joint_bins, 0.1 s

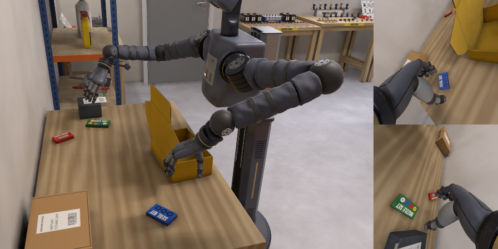R joints 53 56 -49 95 84 -60 -54, 595 -263 155, 37 -10 -93, 26 97 0, 83, tips 15 -2 125, 21 95 126, 4 96 125, -13 97 121, -27 97 106. L joints 54 118 -75 123 120 -34 -40, 330 447 167, 0 0 -100, -86 50 0, 70, tips 15 -4 124, 21 -89 125, 4 -89 125, -13 -90 122, -28 -91 108. Torso joints 680. Base. Camera 566 1313 778, -23 -86 -45, -97 24 4

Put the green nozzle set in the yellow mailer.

128 128 128 127 128 128 128 219 128 128 128 128 128 128 128 128 128 128 128 128 128 128 128 128 127 128 128 128 128 128 186 128 128 128 128 128 128 128 128 128 128 128 128 128 128 128 128 128 128 128
